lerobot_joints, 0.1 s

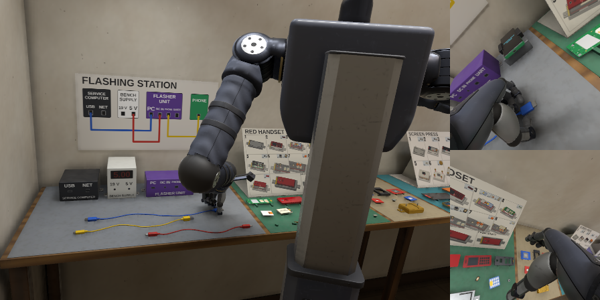R joints 70 44 -76 125 -138 89 -104, 492 -130 1116, 0 0 -100, 100 0 0, 96, tips 15 -12 123, 21 106 124, 4 106 125, -13 107 122, -28 104 102. L joints -39 14 2 114 -14 -46 46, 277 327 798, 0 0 -100, -87 -48 0, 15, tips 17 -26 106, 17 -69 108, 6 -43 74, -10 -40 66, -21 -39 60. Torso joints 852. Base. Camera -783 142 1341, 95 15 -27, 18 -98 8
{"right_j1.pos": 70.3, "right_j2.pos": 44.4, "right_j3.pos": -76.1, "right_j4.pos": 125.2, "right_j5.pos": -137.5, "right_j6.pos": 89.4, "right_j7.pos": -103.9, "right_grip.pos": 100, "right_thumb_x.pos": 14.9, "right_thumb_y.pos": -12.0, "right_thumb_z.pos": 123.1, "right_index_x.pos": 21.1, "right_index_y.pos": 105.6, "right_index_z.pos": 124.2, "right_middle_x.pos": 4.0, "right_middle_y.pos": 106.3, "right_middle_z.pos": 125.3, "right_ring_x.pos": -12.5, "right_ring_y.pos": 106.7, "right_ring_z.pos": 121.6, "right_little_x.pos": -28.2, "right_little_y.pos": 104.4, "right_little_z.pos": 102.2, "left_j1.pos": -39.0, "left_j2.pos": 13.8, "left_j3.pos": 2.2, "left_j4.pos": 114.4, "left_j5.pos": -14.3, "left_j6.pos": -46.3, "left_j7.pos": 46.4, "left_grip.pos": 16, "left_thumb_x.pos": 17.0, "left_thumb_y.pos": -25.7, "left_thumb_z.pos": 106.3, "left_index_x.pos": 17.0, "left_index_y.pos": -68.6, "left_index_z.pos": 107.7, "left_middle_x.pos": 6.3, "left_middle_y.pos": -43.5, "left_middle_z.pos": 74.1, "left_ring_x.pos": -9.6, "left_ring_y.pos": -40.4, "left_ring_z.pos": 66.4, "left_little_x.pos": -21.2, "left_little_y.pos": -39.1, "left_little_z.pos": 59.8, "t1.pos": 851.9, "forward.pos": 0.0, "left.pos": 0.0, "turn_left.pos": 0.0}

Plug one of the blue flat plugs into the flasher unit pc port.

{"right_j1.pos": 70.3, "right_j2.pos": 44.4, "right_j3.pos": -76.1, "right_j4.pos": 125.2, "right_j5.pos": -137.5, "right_j6.pos": 89.4, "right_j7.pos": -103.9, "right_grip.pos": 100, "right_thumb_x.pos": 14.9, "right_thumb_y.pos": -12.0, "right_thumb_z.pos": 123.1, "right_index_x.pos": 21.1, "right_index_y.pos": 105.6, "right_index_z.pos": 124.2, "right_middle_x.pos": 3.9, "right_middle_y.pos": 106.3, "right_middle_z.pos": 125.3, "right_ring_x.pos": -12.6, "right_ring_y.pos": 106.7, "right_ring_z.pos": 121.6, "right_little_x.pos": -28.2, "right_little_y.pos": 104.3, "right_little_z.pos": 102.2, "left_j1.pos": -39.0, "left_j2.pos": 13.8, "left_j3.pos": 2.2, "left_j4.pos": 114.4, "left_j5.pos": -14.3, "left_j6.pos": -46.3, "left_j7.pos": 46.4, "left_grip.pos": 10, "left_thumb_x.pos": 18.0, "left_thumb_y.pos": -30.7, "left_thumb_z.pos": 106.3, "left_index_x.pos": 18.0, "left_index_y.pos": -63.6, "left_index_z.pos": 107.7, "left_middle_x.pos": 6.3, "left_middle_y.pos": -43.5, "left_middle_z.pos": 74.2, "left_ring_x.pos": -9.6, "left_ring_y.pos": -40.1, "left_ring_z.pos": 66.2, "left_little_x.pos": -20.9, "left_little_y.pos": -39.2, "left_little_z.pos": 60.1, "t1.pos": 851.9, "forward.pos": 0.2, "left.pos": 0.0, "turn_left.pos": 0.0}
